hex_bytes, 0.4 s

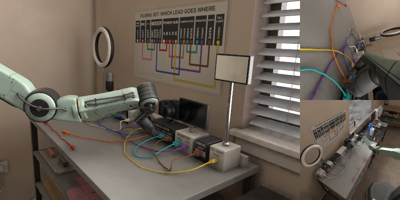R 15 373 1058, 44 83 35, -55 -6 83, 0, tips 19 43 148, 22 70 150, 8 54 76, -14 52 68. Base. Camera 1217, 1 22 98, 100 -3 0

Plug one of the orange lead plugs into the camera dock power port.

7D48018198477FE7A3FFF800800800800800800800800800800800800800800800
